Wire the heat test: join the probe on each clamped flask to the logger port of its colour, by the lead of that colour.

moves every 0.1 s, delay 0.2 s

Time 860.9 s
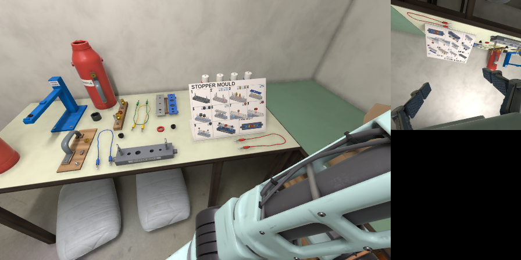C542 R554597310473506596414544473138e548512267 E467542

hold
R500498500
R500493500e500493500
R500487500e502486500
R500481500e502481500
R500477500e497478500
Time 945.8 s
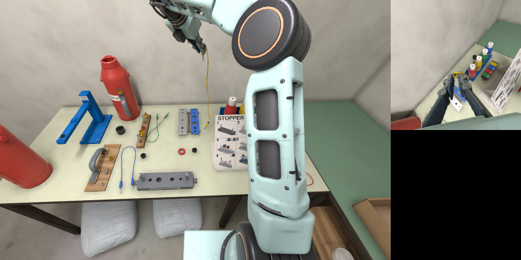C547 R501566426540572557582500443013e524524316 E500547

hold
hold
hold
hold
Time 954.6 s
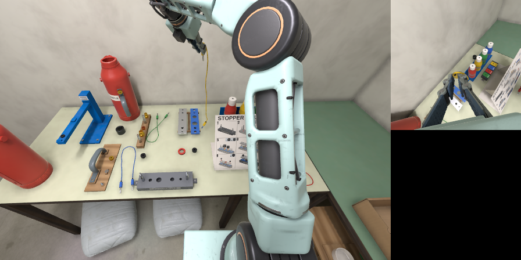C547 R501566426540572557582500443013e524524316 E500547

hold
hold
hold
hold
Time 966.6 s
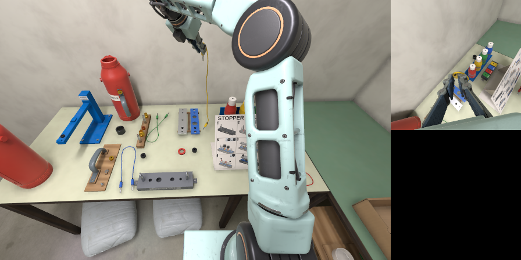C547 R501566426540572557582500443013e524524316 E500547

hold
hold
hold
hold
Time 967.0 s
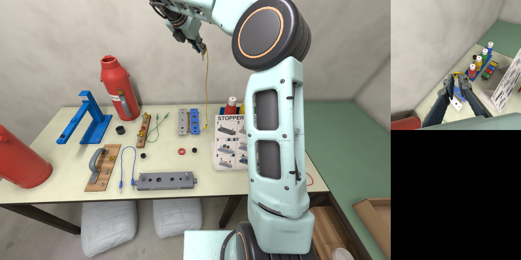C547 R501566426540572557582500443013e524524316 E500547

hold
hold
hold
hold
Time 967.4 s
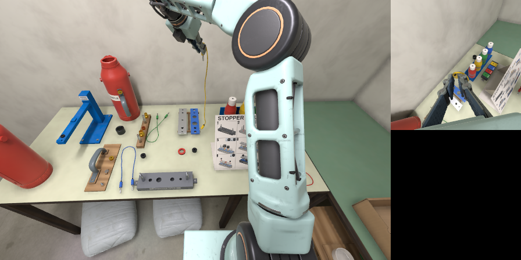C547 R501566426540572557582500443013e524524316 E500547

hold
hold
hold
hold
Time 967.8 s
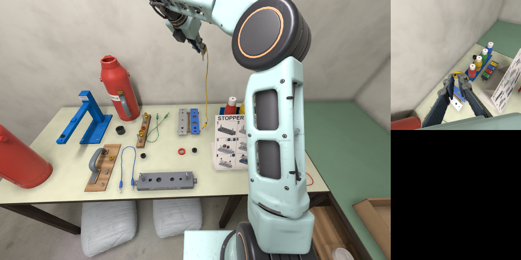C547 R501566426540572557582500443013e524524316 E500547

hold
hold
hold
hold
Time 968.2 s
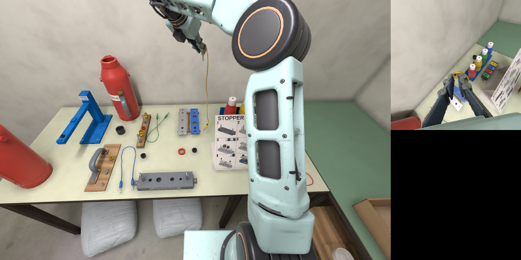C547 R501566426540572557582500443013e524524316 E500547

hold
hold
hold
hold
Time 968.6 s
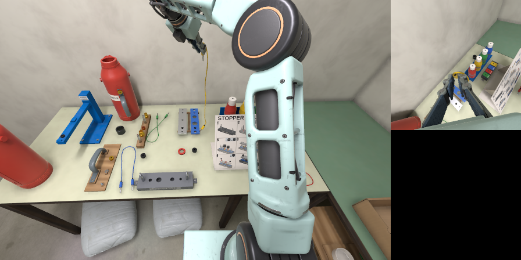C547 R501566426540572557582500443013e524524316 E500547

hold
hold
hold
hold
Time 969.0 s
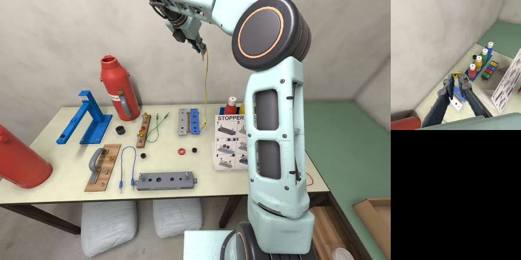C547 R501566426540572557582500443013e524524316 E500547

hold
hold
hold
hold
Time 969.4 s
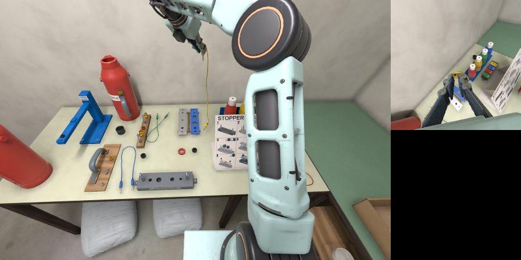C547 R501566426540572557582500443013e524524316 E500547

hold
hold
hold
hold
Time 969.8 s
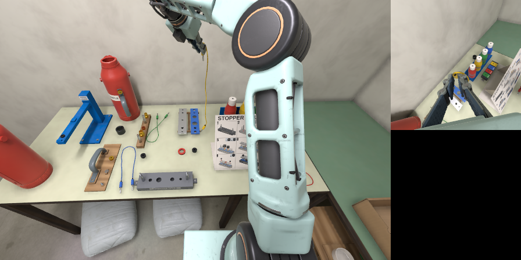C547 R501566426540572557582500443013e524524316 E500547

hold
hold
hold
hold
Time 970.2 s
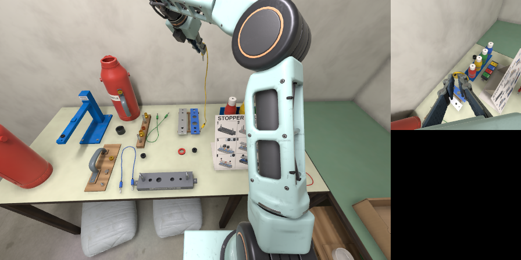C547 R501566426540572557582500443013e524524316 E500547

hold
hold
hold
hold
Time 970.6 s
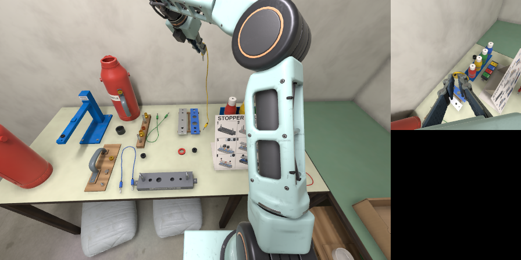C547 R501566426540572557582500443013e524524316 E500547

hold
hold
hold
hold
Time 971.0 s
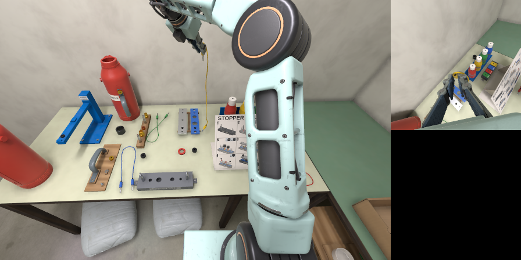C547 R501566426540572557582500443013e524524316 E500547

hold
R501503501
R502507502
R503513503
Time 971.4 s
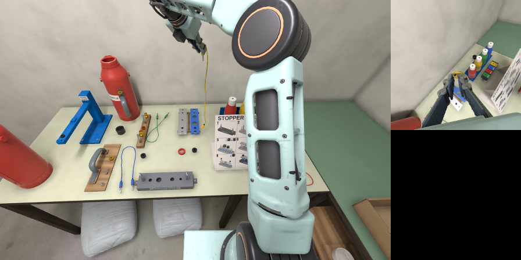C547 R501566426540572557582500443013e524524316 E500547

R505519503
R511524503500502500500
R519526503500504500500
R530528501499507501500
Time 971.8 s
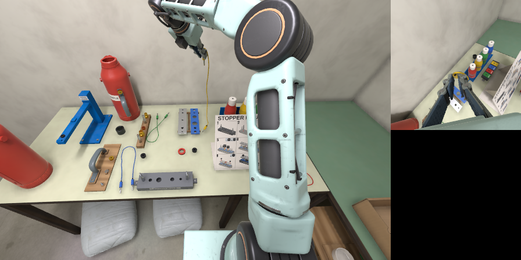C547 R503573427540572557582500442013e526524316 E500547

R540528498498510502500
R546527497498513502500
R550528496498514502500
R551530496498515502500
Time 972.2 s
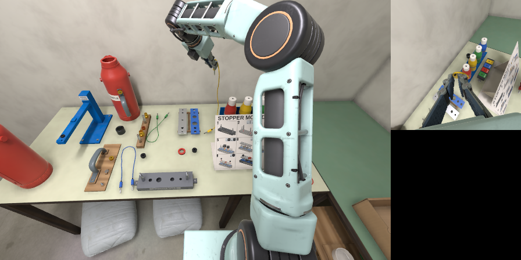C547 R517585427545574550574500433013e530525318 E500547

R552532495498515502500
R551534495499515502500
R550535496499515502500
R550536496499515502500
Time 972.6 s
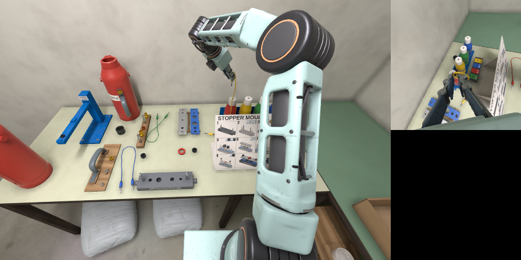C547 R540599426553577537557501418013e537529321 E500547

R549536496499515502500
R548536496499514502500
R548537496499514502500
R546537496499512502500
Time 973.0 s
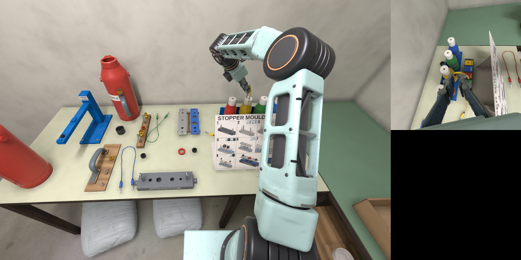C547 R562615424557579523536501407013e544536326 E500547

R545536496500510502500
R545537496500509501500
R543537497500507501500
R539536498501505501500
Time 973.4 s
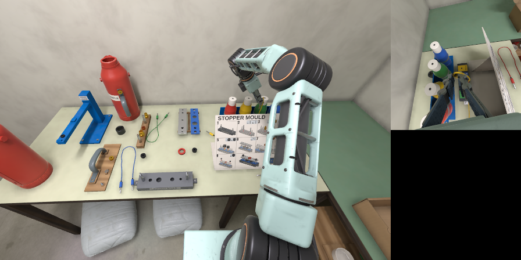C547 R582631422557581512519500402013e552546331 E500547

R535534497501504501500
R527532497500504500500
R520530499500503500500
R512527500
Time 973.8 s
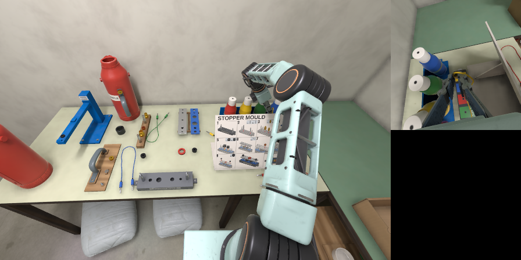C547 R599647421557582507511501401013e559557334 E500547

R507524499
R503521500
R502519500
R501512500
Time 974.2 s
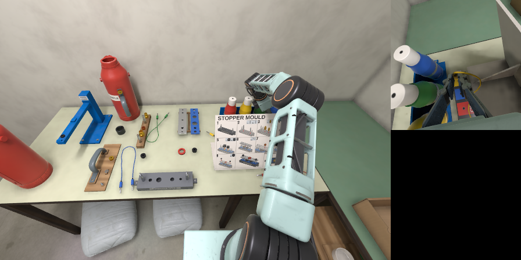C547 R604659421557582505509500400013e562565337 E500547

R501507500
R500503500
R500502500
hold
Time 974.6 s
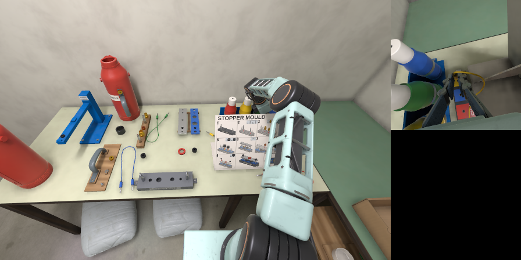C547 R604663421557582506509501400013e562569338 E500547

hold
R499504501
R498509501499499500500
R497512501
R498511501
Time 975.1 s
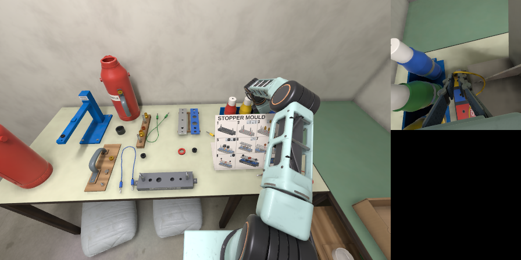C547 R604664421557582506509501400013e562569338 E500547

R499508501
R500505500
R500505500
R500505500
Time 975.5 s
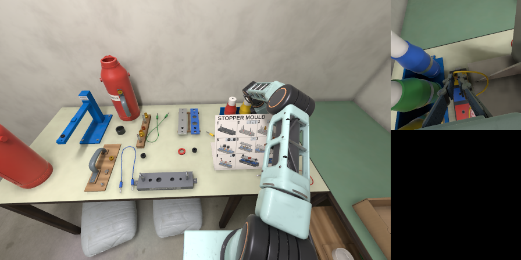C547 R604669421557582505510500400013e561573339 E500547

R499506500
R500506499
R500504500
R500501500
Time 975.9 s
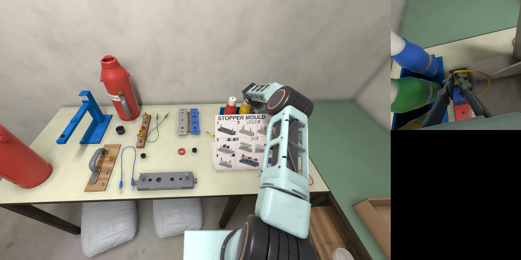C547 R604671421557582506510500400013e561574339 E500547

hold
hold
R500502500
R500504500
R500506500
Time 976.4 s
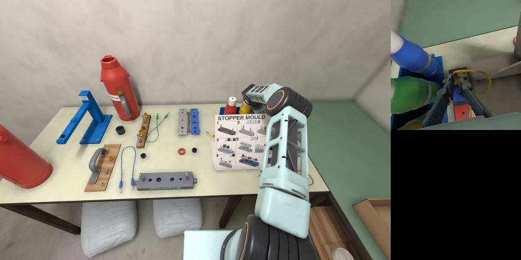C547 R603672421557582506510500400013e561575339 E500547

R500507500
R500508499
R500508499
R500508499
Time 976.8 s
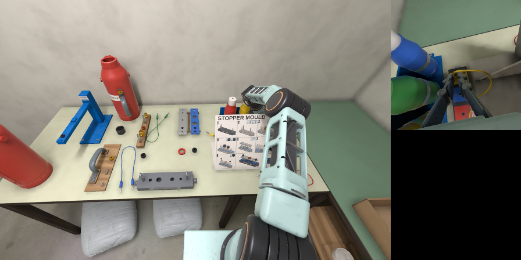C547 R604674421557582506510500400013e561576340 E500547

R500510500
R500512500
R501513500
R501513499
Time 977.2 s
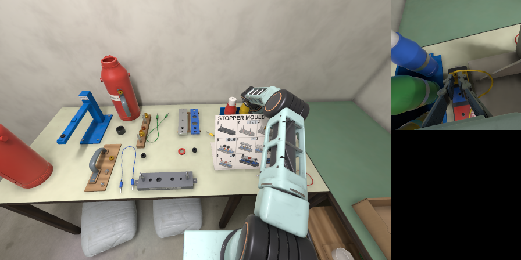C547 R604675422558581506510500400013e561577341 E500547

R501513499
R501513499
R501514499
R501516499
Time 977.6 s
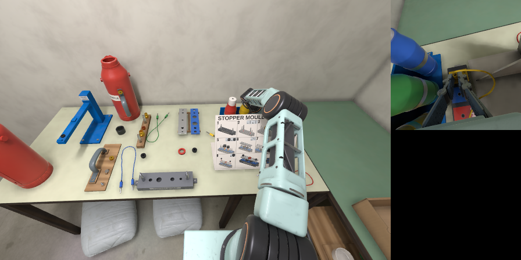C547 R604677422558581506510500400013e561579341 E500547

R501518499
R501521499
R501503502499500500500
R501501501499500502500
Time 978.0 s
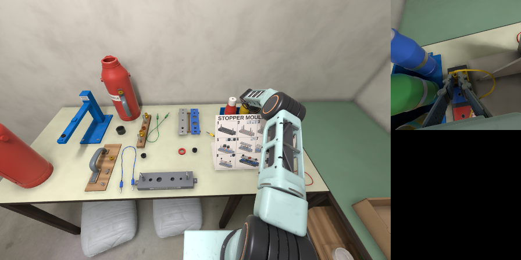C547 R604677423559581506510501400013e560580342 E500547

hold
hold
hold
hold
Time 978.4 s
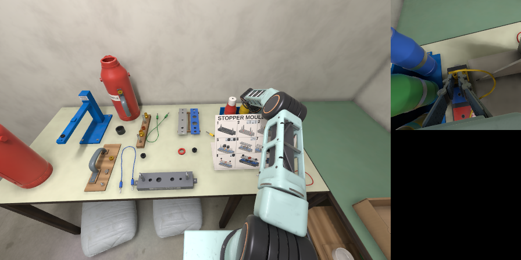C547 R603678422558581505510500400013e560580341 E500547

R500499499
R500497499
R500497499500500501500
hold
hold
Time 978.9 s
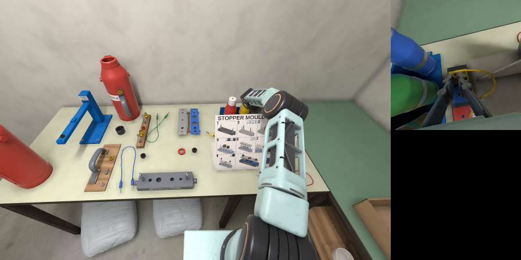C547 R603678421557582506510500400013e560579340 E500547

R500499500
hold
hold
hold
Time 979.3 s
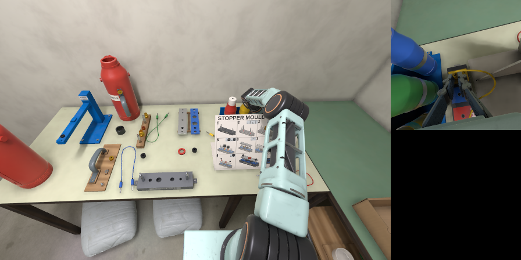C547 R603678421557582506510500400013e561579340 E500547

R500500500500500500500
hold
hold
hold
R500500500500500500523
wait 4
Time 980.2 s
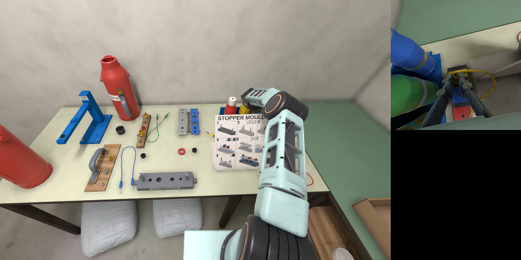C547 R604678421557582506510500400021e561579340 E500547

hold
R499498500
R496492499
R490484498
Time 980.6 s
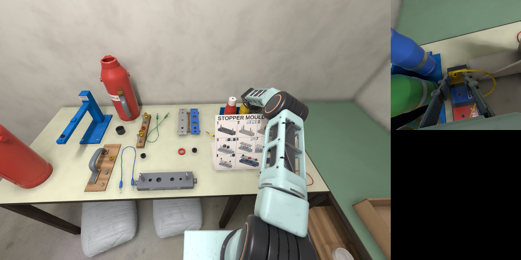C547 R603678421557582506510500400036e561579340 E500547

R482474498
R474468498499501502500
R464468497499504507500
R454474497499506513500
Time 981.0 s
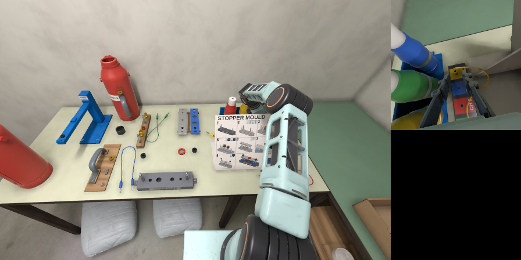C547 R598669421557582506510500400036e560572339 E500547

R444484497499509519500
R438494497499510524500
R435503497500510527500
R434508497501509528500
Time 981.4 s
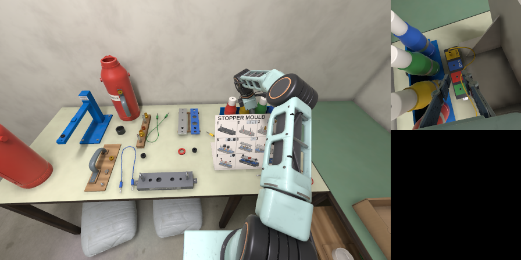C547 R576659420538593500500501400036e558564338 E500547

R435514497502508527500
R436519498503506526500
R443525498503505524500
R451528499503503521500
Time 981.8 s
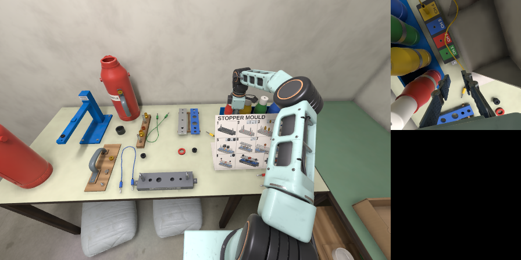C547 R551662418504600500489500401036e563566336 E500547

R465530500502502515500e508521501
R479529500501502509500e503520503
R489523500501501505500
R496515500501500502500
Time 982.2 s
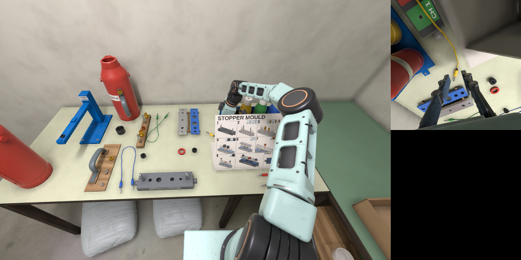C547 R529675418474597504483500401036e568574336 E500547

R500506500
hold
hold
R498505502
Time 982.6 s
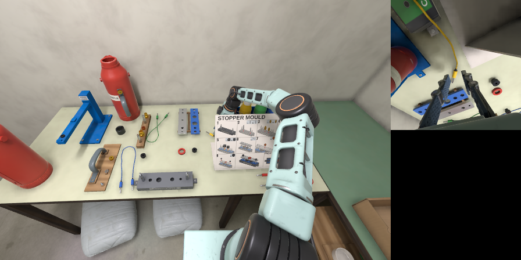C547 R528680418471596505483500401036e568578337 E500547

R496511503
R494517504
R493519505
R494518503
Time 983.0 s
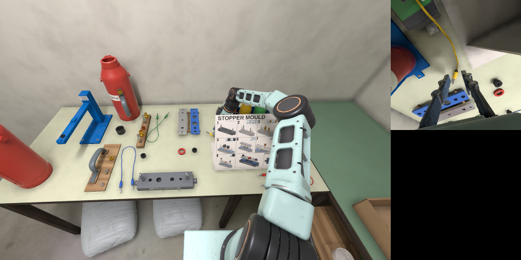C547 R527683419471596505483500401036e567581338 E500547

R496514501
R499509500
R500505500
R500504500
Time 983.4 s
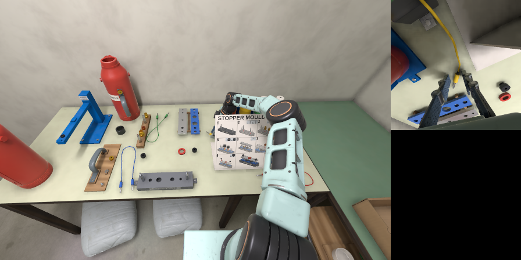C547 R524690420471596505483500401036e565586339 E500547

hold
hold
R500504499499499500490
R500504499499499500490
R500504499499500500466
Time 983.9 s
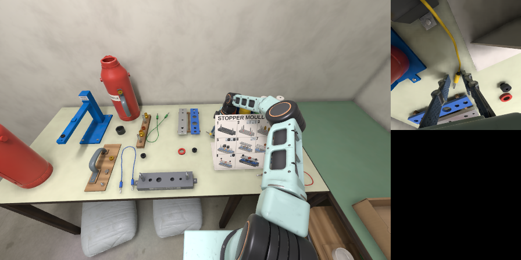C547 R524690420471596505483500401036e564587340 E500547

hold
hold
hold
hold
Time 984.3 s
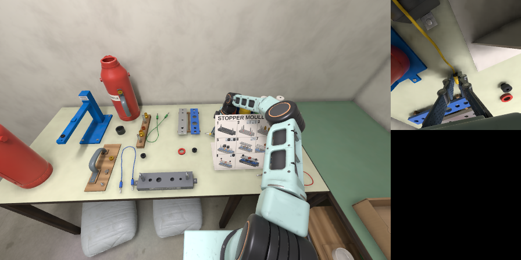C547 R524691421471596505483500401013e564587340 E500547

hold
R499500498
R499495498
R500484499
